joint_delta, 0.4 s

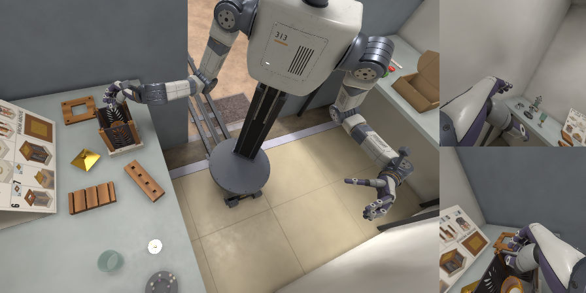R joints -4 12 18 120 -46 -93 114, 395 -552 193, 53 -54 -66, -63 -77 13, 15, tips 15 32 124, 21 62 125, 4 62 125, -13 62 122, -28 64 109. L joints -23 14 44 113 116 -62 -13, 384 360 257, 43 -88 -19, -85 -34 -40, 96, tips 15 12 123, 21 -106 124, 4 -106 125, -13 -107 122, -28 -104 102. Torso joints 788. Base. Camera 783 -21 855, -52 -10 -85, -38 92 12

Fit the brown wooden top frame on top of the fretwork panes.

R535526462551591516424501t500500500i500501500m500500500r500499500l500500500 B500500500
